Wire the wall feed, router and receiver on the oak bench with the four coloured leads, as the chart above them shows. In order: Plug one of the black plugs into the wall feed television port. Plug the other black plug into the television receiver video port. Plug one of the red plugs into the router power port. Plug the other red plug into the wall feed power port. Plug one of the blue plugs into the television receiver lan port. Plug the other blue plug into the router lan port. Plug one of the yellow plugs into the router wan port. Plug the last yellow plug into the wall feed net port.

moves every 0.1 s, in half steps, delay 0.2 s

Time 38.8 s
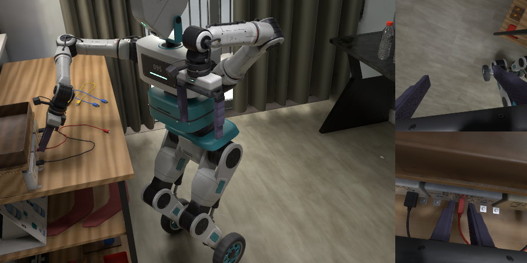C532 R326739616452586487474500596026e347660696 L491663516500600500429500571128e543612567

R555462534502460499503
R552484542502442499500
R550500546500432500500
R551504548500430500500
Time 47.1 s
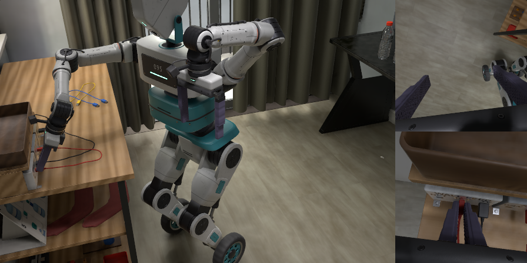C532 R334740580453587488474499596011e355664661 L491663516500600500429500571128e543612567

hold
hold
R504500503500500500515
hold
hold
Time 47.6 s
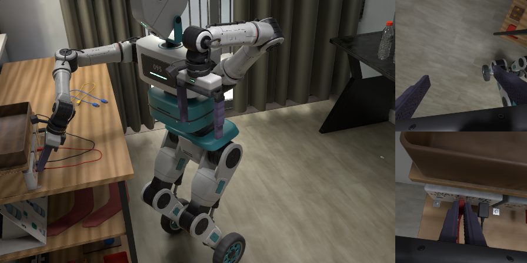C532 R334740580451586487474500596011e355664661 L491663516500600500429500571128e543612567

hold
hold
hold
R510486501
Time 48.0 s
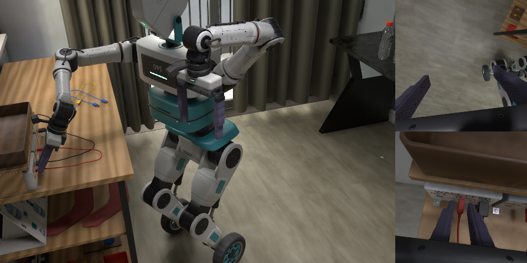C532 R335740581451586487474500596026e355664661 L491663516500600500429500571128e543612567

R525462505
R535448522500494500500
R540450549502486499500e483462552
R534464575502474499503e474466587
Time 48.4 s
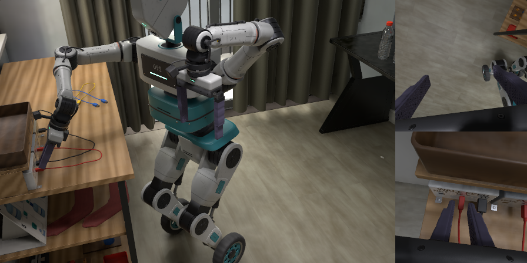C532 R340733583452586486472500596026e354660664 L491663516500600500429500571128e543612567

R526486598502464499500
R519500610501458497500
R516504614501456497500
R517504616502454499500
